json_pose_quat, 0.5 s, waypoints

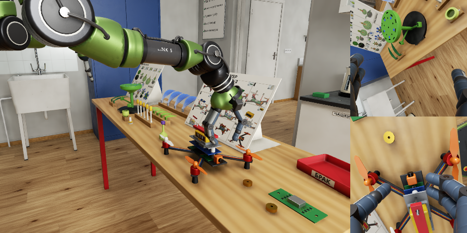R 556 -272 900, -1 -1 -100, -92 38 0, 52, tips 0 -35 145, 12 33 147, -12 34 147. L 482 494 1065, 59 41 -70, -58 -39 -72, 126, tips 0 75 145, 12 -74 147, -12 -74 147. Base. Camera 47 -690 1148, 59 76 -27, 79 -62 -1
{"right": {"position": [0.556, -0.272, 0.900], "rotation": [0.005, 0.556, -0.831, 0.001], "gripper": 0.052, "thumb": [0.000, -0.035, 0.145], "index": [0.012, 0.033, 0.147], "middle": [-0.012, 0.034, 0.147]}, "left": {"position": [0.482, 0.494, 1.065], "rotation": [0.345, -0.815, 0.430, -0.180], "gripper": 0.126, "thumb": [0.000, 0.075, 0.145], "index": [0.012, -0.074, 0.147], "middle": [-0.012, -0.074, 0.147]}, "base": [0.000, 0.000, 0.000]}

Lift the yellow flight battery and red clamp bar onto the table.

{"right": {"position": [0.578, -0.173, 0.930], "rotation": [0.003, 0.618, -0.786, 0.003], "thumb": [0.000, -0.036, 0.145], "index": [0.012, 0.034, 0.146], "middle": [-0.012, 0.034, 0.146]}}
